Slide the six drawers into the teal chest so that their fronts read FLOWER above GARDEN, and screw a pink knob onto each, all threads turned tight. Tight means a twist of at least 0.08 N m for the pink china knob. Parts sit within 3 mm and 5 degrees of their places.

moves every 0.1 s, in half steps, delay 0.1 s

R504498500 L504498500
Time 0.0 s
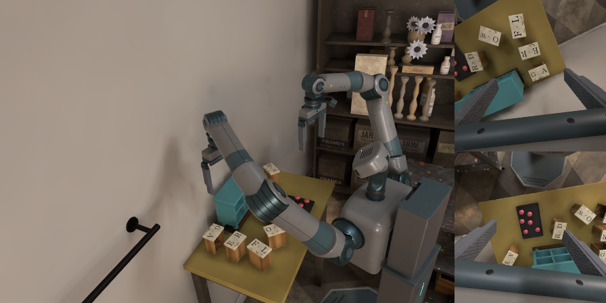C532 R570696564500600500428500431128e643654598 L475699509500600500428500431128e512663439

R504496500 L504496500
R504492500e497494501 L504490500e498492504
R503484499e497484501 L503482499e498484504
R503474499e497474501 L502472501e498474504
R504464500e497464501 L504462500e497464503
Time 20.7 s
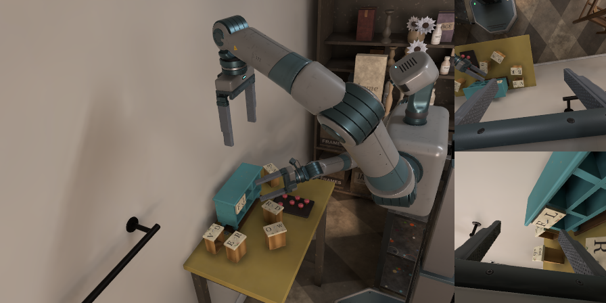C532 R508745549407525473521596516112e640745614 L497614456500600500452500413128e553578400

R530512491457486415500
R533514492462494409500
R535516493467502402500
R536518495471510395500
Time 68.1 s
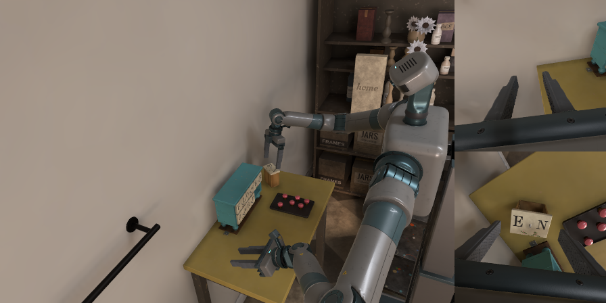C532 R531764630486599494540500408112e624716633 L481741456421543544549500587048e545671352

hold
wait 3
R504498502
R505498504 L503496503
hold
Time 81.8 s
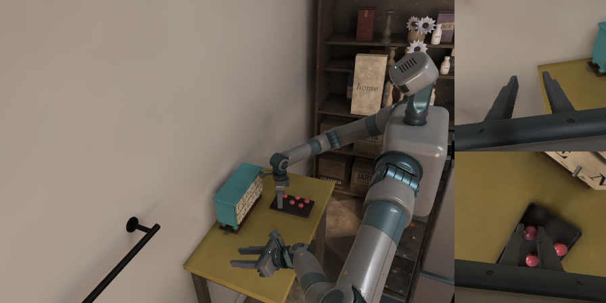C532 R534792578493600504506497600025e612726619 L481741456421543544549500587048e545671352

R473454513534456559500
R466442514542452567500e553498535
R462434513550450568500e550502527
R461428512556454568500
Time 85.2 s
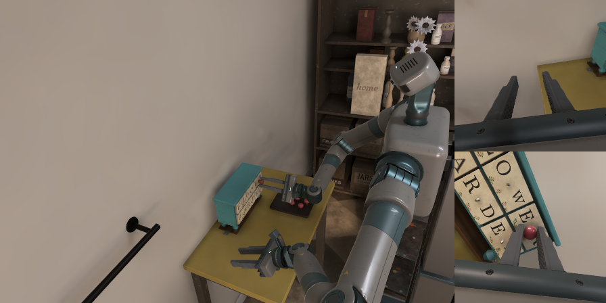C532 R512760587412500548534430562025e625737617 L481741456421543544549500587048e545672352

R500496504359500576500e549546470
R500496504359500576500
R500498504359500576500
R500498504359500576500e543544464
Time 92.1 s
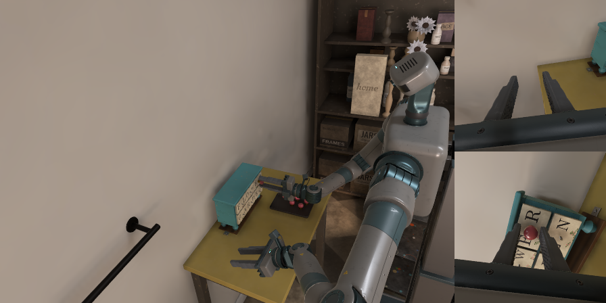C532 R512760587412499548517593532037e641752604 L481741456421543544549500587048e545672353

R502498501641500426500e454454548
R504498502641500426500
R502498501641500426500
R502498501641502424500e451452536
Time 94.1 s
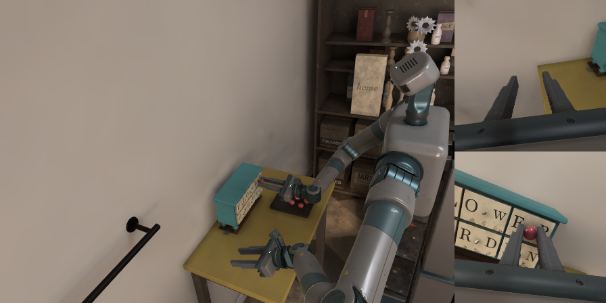C532 R512760587412500548548511587025e633745611 L481741456421543544549500587048e545672352

R501498503359500576500
R501498503359500576500e538540459
R501498503359500576500
R501498503359500576500
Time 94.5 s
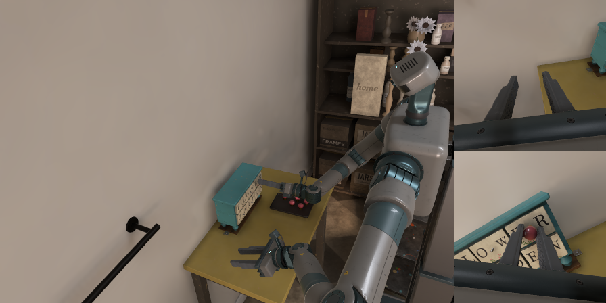C532 R512760588412500548530578556025e640752605 L481741456421543544549500587048e545672352

R501498503359500576500e536538448
R501498503359500576500
R501498503359500576500e532534444
R501498503359500576500
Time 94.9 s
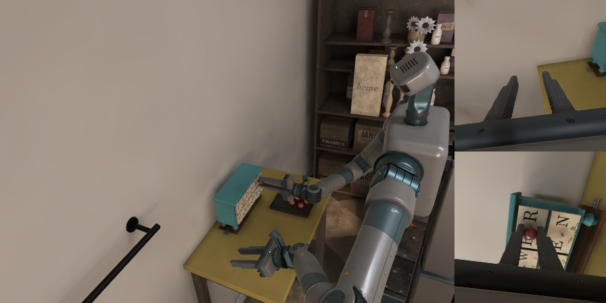C532 R512760588412499548485595473025e646758596 L481741456421543544549500587048e545672353

R501498503365500570500
R501498503402500551500e518522456
R501498503451500525512
R502498501522500489500
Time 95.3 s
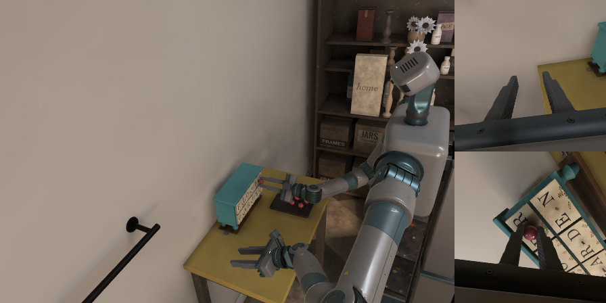C532 R512760588412500548460557428027e649762588 L481741456421543544549500587048e545672353

R504500500579500459500e482480540
R504500500618500438500
R504498500633500429500e465464564
R504498500638500427500
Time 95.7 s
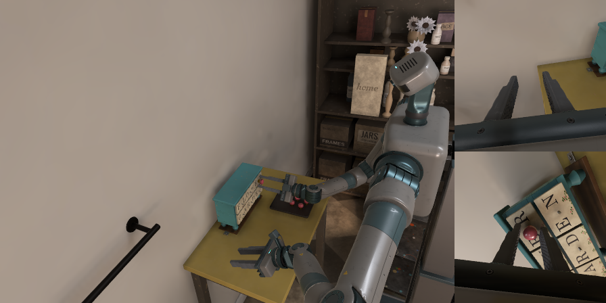C532 R511760588412499548481592466037e646758595 L481741456421543544549500587048e545672353

R504498502641502426500e461460560
R504500502641502424500
R503500503641502424500
R502498501641500424500e456456549
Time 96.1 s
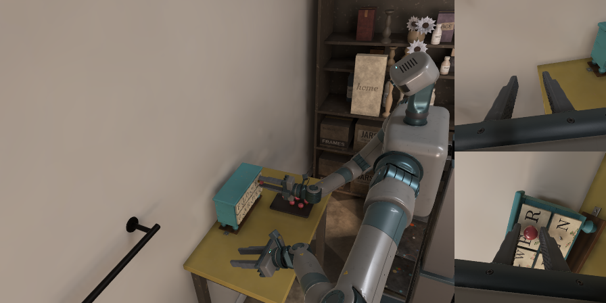C532 R512760588412499548517593532037e640752604 L481741456421543544549500587048e545672352

R502498501641500426500
R504498502641500426500
R504498502641500424500e453454541
R502498501641500424500
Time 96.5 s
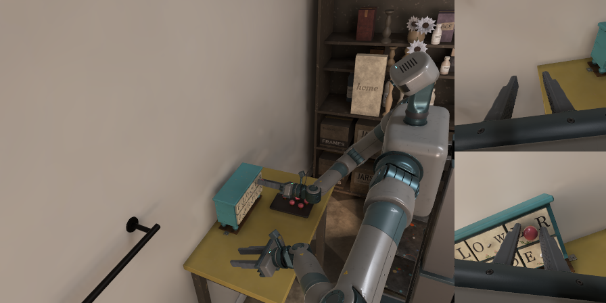C532 R512760587412500548547520586037e634745611 L481741456421543544549500587048e545672352

R502496501643500425500
R502498501641500426500e446448532
R504498502641500426500
R503498503641502426500
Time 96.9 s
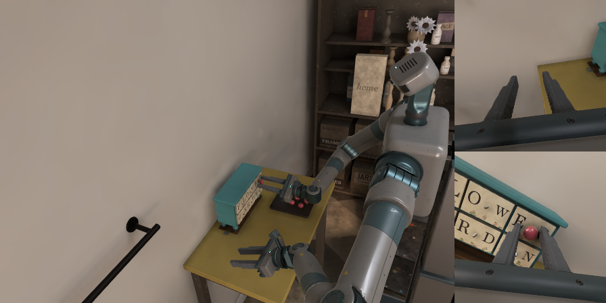C532 R512760587412499548540446574037e626737616 L481741456421543544549500587048e545672352

R503500503635502428500
R501498503599502448500e458462513
hold
R502498501522500488500
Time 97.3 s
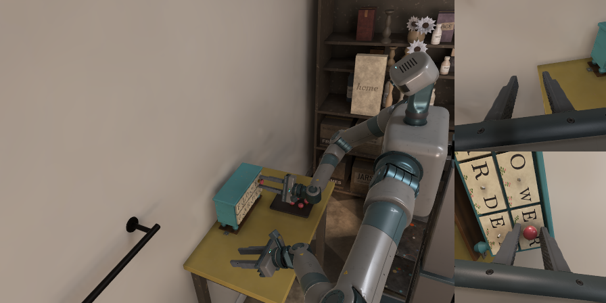C532 R511760588412499548510402517037e619731619 L481741456421543544549500587048e545672352

hold
hold
hold
hold
R502498501456500523482
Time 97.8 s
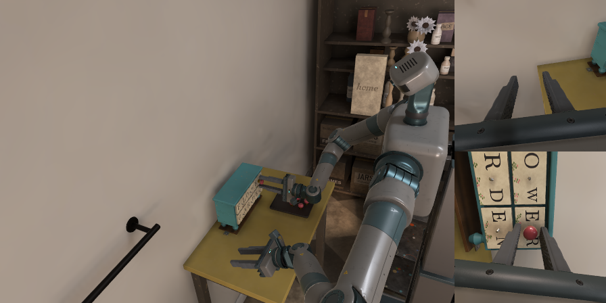C532 R512760588412499548508401514037e619731619 L481741456421543544549500587048e545671352

R502498501412500546500
R504498502376500566500e547546480
R504498502365500572500
R503498503359498574500
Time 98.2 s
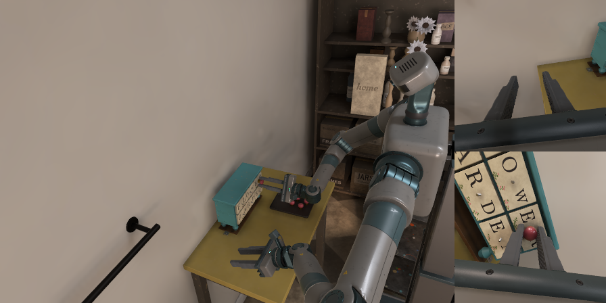C532 R511760588412500548534430562025e625737617 L481741456421543544549500587048e545671352

R504498502359498576493e548548472
R504498502359500576504
R501498503359500576500
R502498501359500574500e542544461
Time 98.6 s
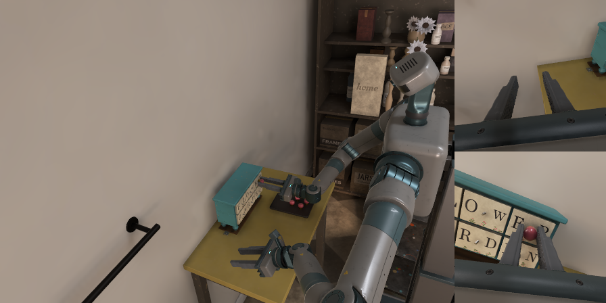C532 R511760588412500548548500588025e633745611 L481741456421543544549500587048e545672352

R502498501359500576500
R502498501359500576500e539540458
R502500501359500576500
R503498503359500576500
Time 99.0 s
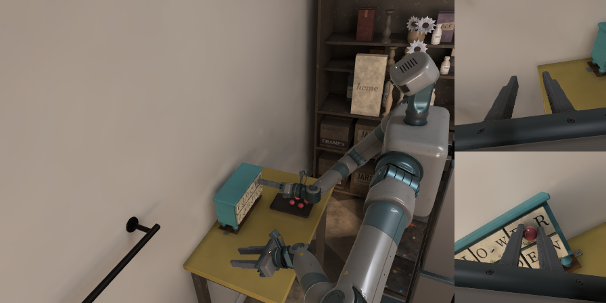C532 R511760588412500548530578556025e639752604 L481741456421543544549500587048e545672352

R503498503359498576500e538538449
R503498503359500576500
R502498501359500576500e532534444
R502498501357500575500
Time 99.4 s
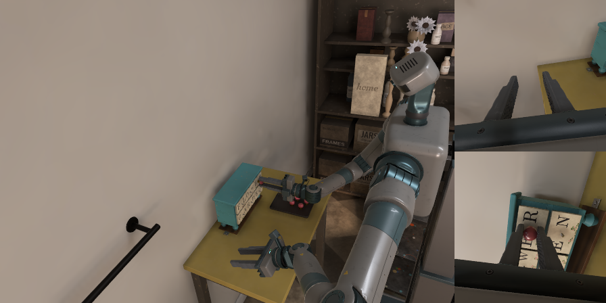C532 R511760588412499548490598482025e646758595 L481741456421543544549500587048e545672352

R502498501365498570500
R502498501401500552500
R504498502453500526512
R504498502522500489500e491494516
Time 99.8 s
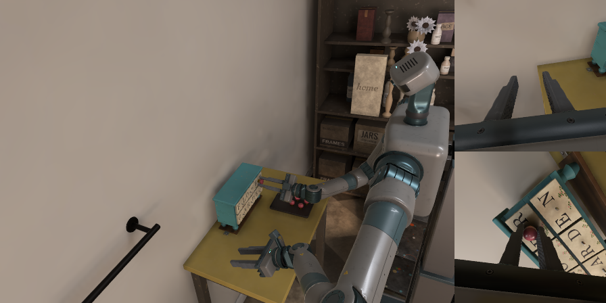C532 R511760588412500548460557428027e650762587 L481741456421543544549500587048e545672353

R504500502579500459500
R504500502616500437500e470468563
R504500500633500429500
R504498502639500425500
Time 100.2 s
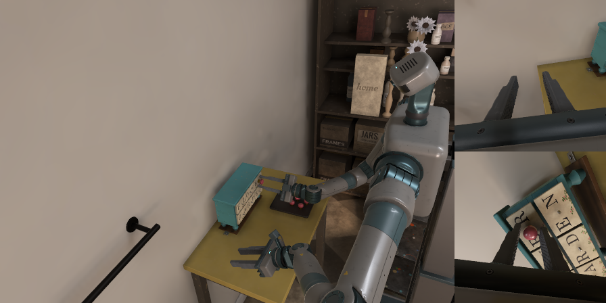C532 R511760588412499548476587457037e646759595 L481741456421543544549500587048e545672353

R504498502641500426500e461460560
R504498502642502426500
R504498502642502426500e455456553
R502498501643502425500
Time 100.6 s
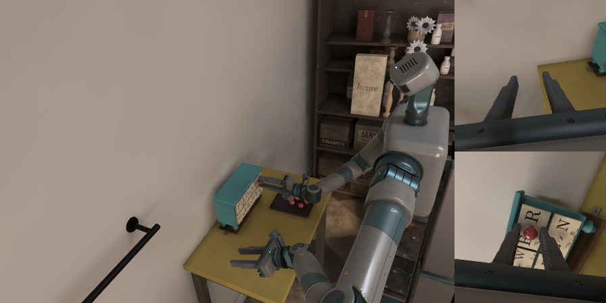C532 R511760588412499548516593532037e640752604 L481741456421543544549500587048e545672352

R501498503641500424500
R501500503641500424500e454454544
R504498502641500424500
R504498502641502426500
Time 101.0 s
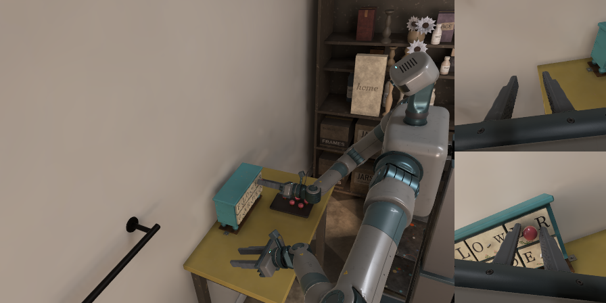C532 R511760588412499548546520586037e634745611 L481741456421543544549500587048e545672352

R504498502641502426500e450452533
R502498501641502426500
R501498503641500424500
R502498501641500424500e444446527
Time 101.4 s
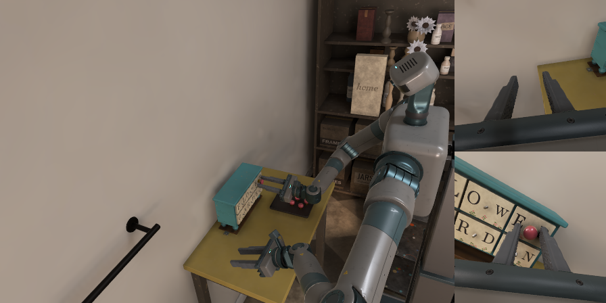C532 R511760588412499548541446573037e626738616 L481741456421543544549500587048e545672352

R504498502635500428500
R504498502597500447500
R503498503547502474482
R501498503478500511500
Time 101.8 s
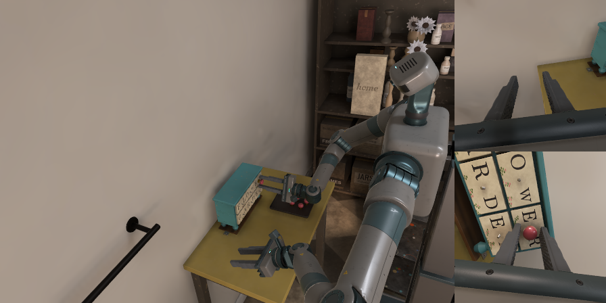C532 R511760588412499547511403520037e619731619 L481741456421543544549500587048e545672352

R502498501421500541500e527528487
R502498501384500563500
R501498503367500571500
R501498503362500573493e548548472
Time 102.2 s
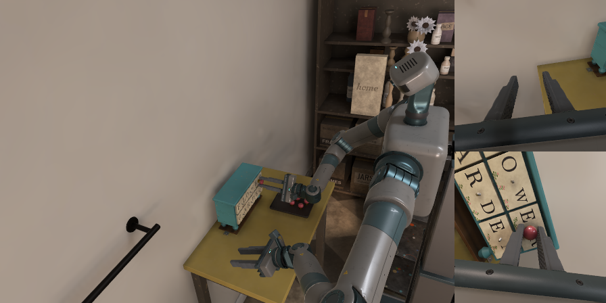C532 R511760588412500548530422555025e625737616 L481741456421543544549500587048e545671352

R501498503361498575504
R501498503359498574500
R501498503359500574500e544544466
R501498503359500574500
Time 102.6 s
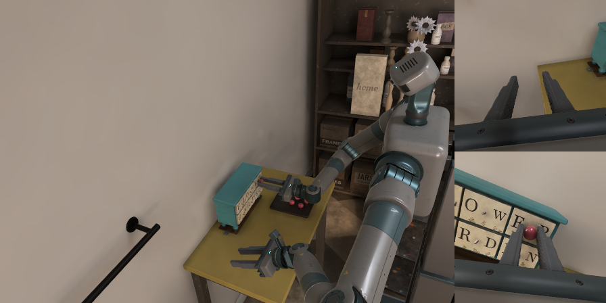C532 R511760588412500548548498588025e633745611 L481741456421543544549500587048e545672352

R501498503361500575500e537542461
R501498503361500575500
R501498503359500574500
R501498503359500574500e537540451
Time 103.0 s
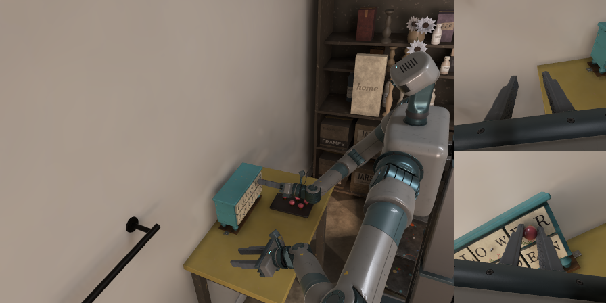C532 R511760588412500548527583550025e640752605 L481741456421543544549500587048e545672352

R501498503362500573500
R501498503373500567500e528532453
R501498503386500562500
R501500503396500555500
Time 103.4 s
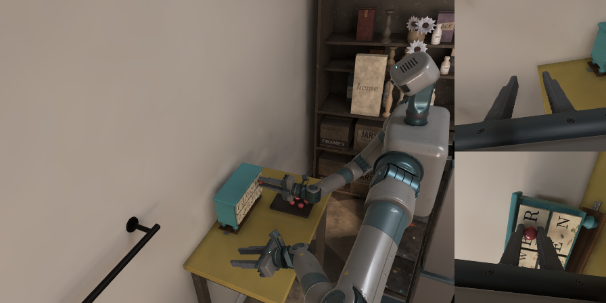C532 R511759588412499548489598482025e645757597 L481741456421543544549500587048e545672352

R501500503401500552500e520524456
R503500503403500551500
R502500501409500549500
R502500501432500535500
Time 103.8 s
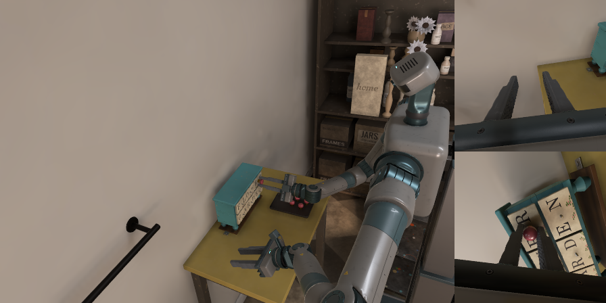C532 R511760588412499548467573441026e649761589 L481741456421543544549500587048e545672353

R503498499461500521500
hold
hold
hold
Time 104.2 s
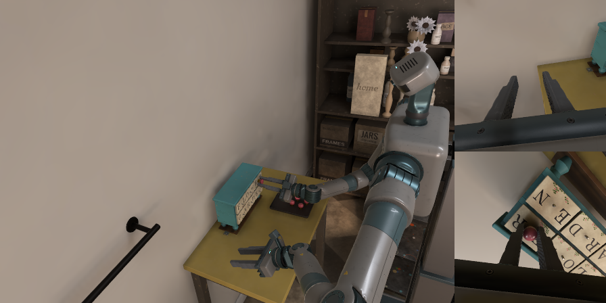C532 R511760588412499548459554426025e650763587 L481741456421543544549500587048e545672353

hold
R504498502497500501517
hold
hold
hold
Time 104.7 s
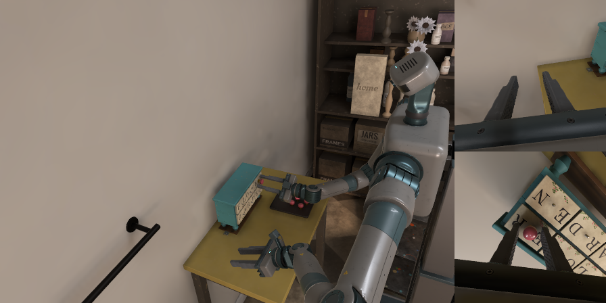C532 R511760588412499548459553426042e650763586 L481741456421543544549500587048e545672353

R510500497500498500500
R522500489501498498500e514498508
R541502478508492486506e532492528
R563508467519482469500e546476562
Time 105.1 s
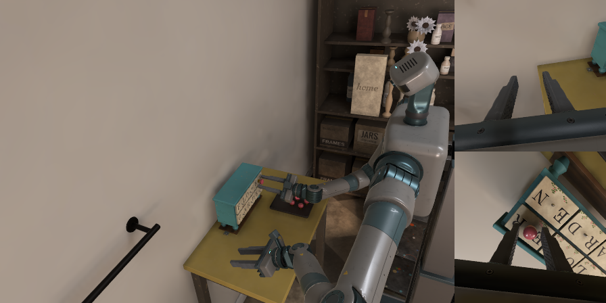C532 R513760586412501547461555426046e652762588 L481741456421543544549500587048e545672352

R573514465534468449500e547454601
R571522464544456436500e532428634
R561528467552446431500e507406652
R553532470558440431500e485390654
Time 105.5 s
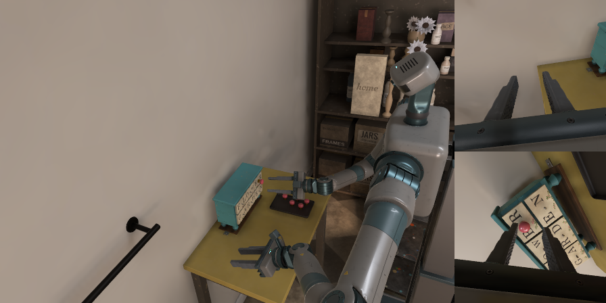C532 R524763581407521531496576435048e658753606 L481741456421543544549500587048e545672353

R549536475561436434500e469380645
R547536480564434438500
R545534484565432440500
R545534486565430442500
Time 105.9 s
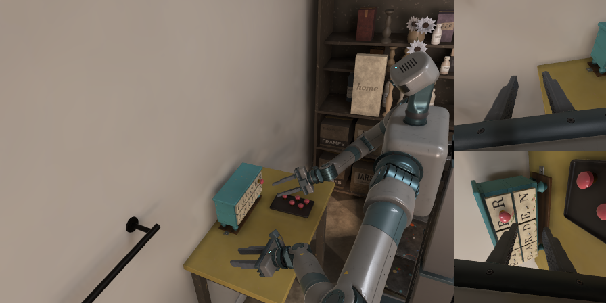C532 R531769576412547510542586471048e653735627 L481741456421543544549500587048e545672352

R544534488564428444500
R546534488562426443500
R546532493562424443500
R546532493558422444500
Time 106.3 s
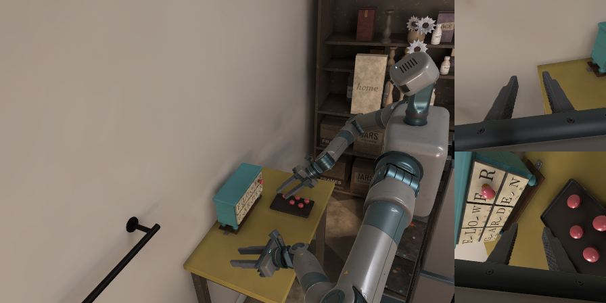C532 R538774574429570499568570522048e641717638 L481741456421543544549500587048e545672352

R548530494556420443500
R552528495550420441500
R555526497545418438500
R557522497539416436500
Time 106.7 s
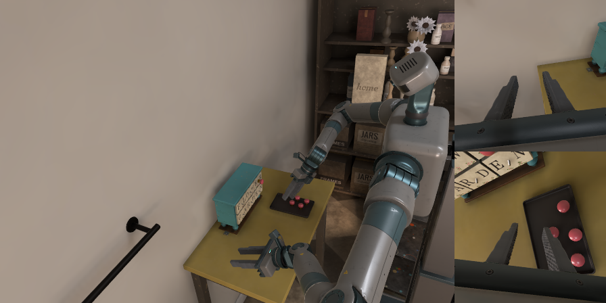C532 R547780573460592497563530572048e625700641 L481741456421543544549500587048e545672352

R561518499530416437500
R563514500523418438500
R558510502515424448500
R547506502511436463500
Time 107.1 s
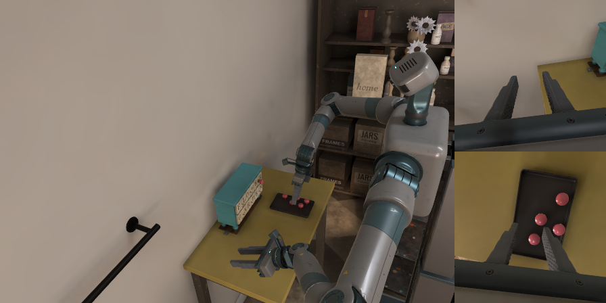C532 R555783572489599499534505594048e610688638 L481741456421543544549500587048e545672352

R532504502507452477500e463472485
R519504501505468489500e475484488
R511504500502482494500
hold
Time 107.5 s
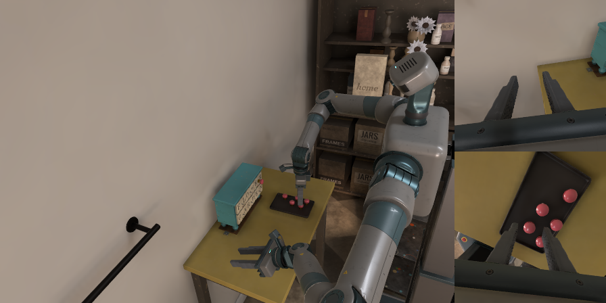C532 R559784573500600501512500599048e605685636 L481741456421543544549500587048e545671352

hold
hold
hold
R504516502
R506532500
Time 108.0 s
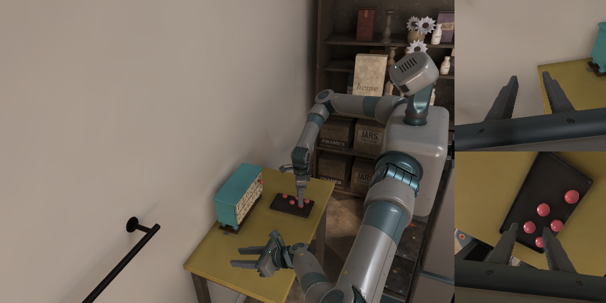C532 R559785573500600501511499599048e605685636 L481741456421543544549500587048e545671352

R506546500
R504546500
R504536500
R503522499
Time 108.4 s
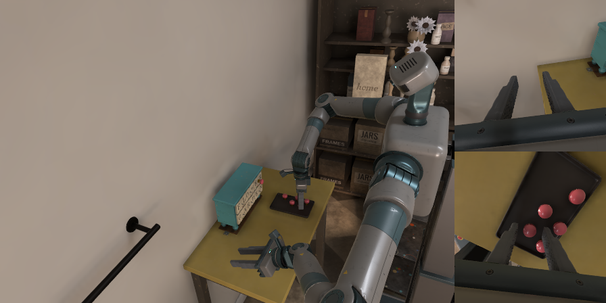C532 R559792572500600501511499599048e605689635 L481741456421543544549500587048e545671352

hold
R504504502497500501471
hold
hold
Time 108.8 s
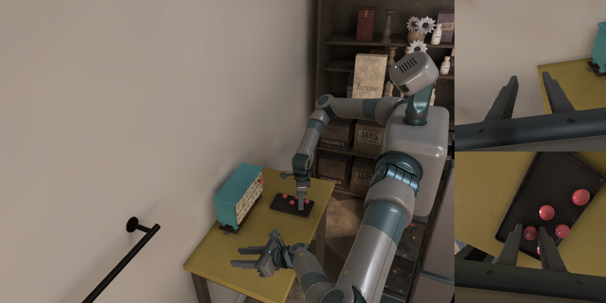C532 R560793572500600500511500599025e605690635 L481741456421543544549500587048e545671352

R502500501500500500500
hold
R503496499500498500493
R502488494496492505504
